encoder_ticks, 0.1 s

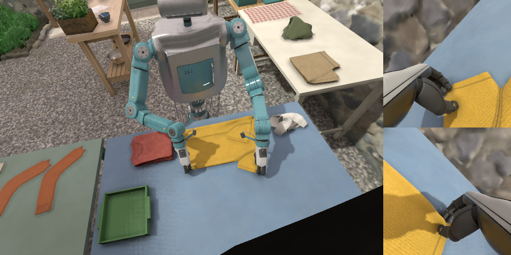R joints 36 29 -49 97 12 -72 54, 521 -174 15, 0 0 -100, 100 -8 0, 16, tips 16 32 123, 21 62 124, 4 64 124. L joints 44 12 -30 63 21 -56 10, 630 167 16, 1 0 -100, -98 21 -1, 29, tips 15 -24 124, 21 -68 125, 4 -68 125. Torso joints 336. Base. Camera 977 -149 938, -60 5 -80, 23 97 -12
2452,2381,1487,3150,2181,1231,2660,16,16,32,123,21,62,124,4,64,124,2554,2183,1705,2768,2286,1406,2162,29,15,-24,124,21,-68,125,4,-68,125,336,0,0,2048

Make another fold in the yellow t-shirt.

2448,2381,1485,3154,2176,1230,2663,0,19,59,112,20,44,117,4,54,121,2544,2187,1706,2775,2285,1408,2163,20,15,-29,124,21,-63,125,4,-63,125,335,0,0,2048
